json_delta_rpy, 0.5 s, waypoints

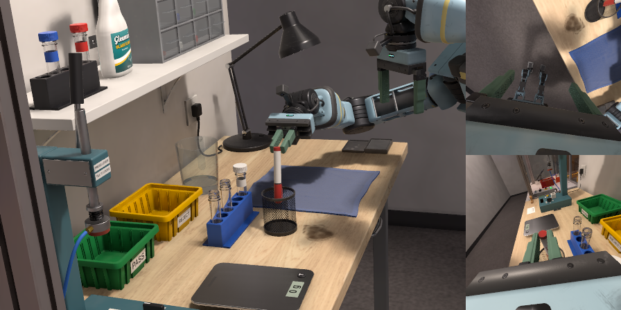R 639 -224 203, 70 67 -26, 69 -72 -1, 15. L 431 -30 315, 0 0 -100, 0 -100 0, 110. Camera 1311 1152 702, -35 -88 -32, -91 40 -8

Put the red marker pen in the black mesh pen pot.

{"right": {"position": {"x": -0.7, "y": -0.6, "z": -61.8}, "rotation": {"roll": 0.0, "pitch": 0.1, "yaw": 0.0}, "grip": 0.00}, "left": {"position": {"x": -0.1, "y": -0.1, "z": 0.2}}}
